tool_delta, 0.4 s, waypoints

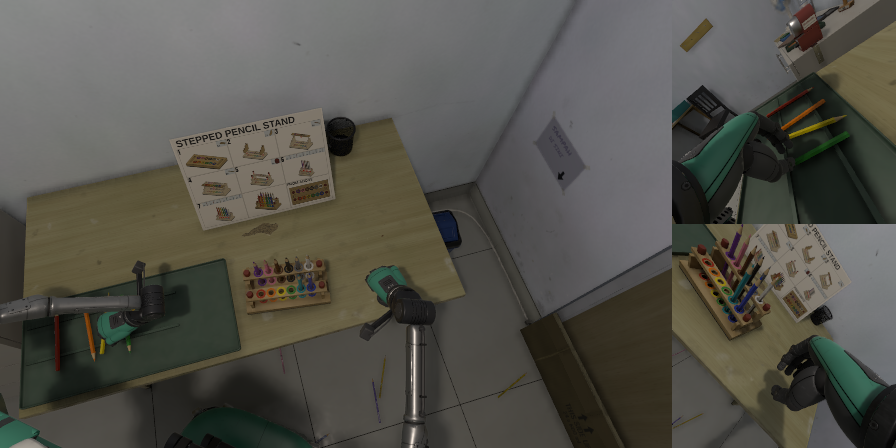R 115 1037 315, 10 99 7, -50 -1 87, 24, tips 15 27 124, 21 66 125, 4 66 126, -13 67 122, -28 69 110. L -554 1138 256, -22 98 1, 92 20 33, 12, tips 15 -34 125, 24 -61 126, 6 -60 125, -10 -40 66, -21 -39 60. Base. Camera 1937, 1 90 44, 100 -1 0

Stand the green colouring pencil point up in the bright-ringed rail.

R500500500500500500501t500500500i500500500r500499500l500500500 L498505527500500501501t500500500m500500500r500500500l500500500 B500500500
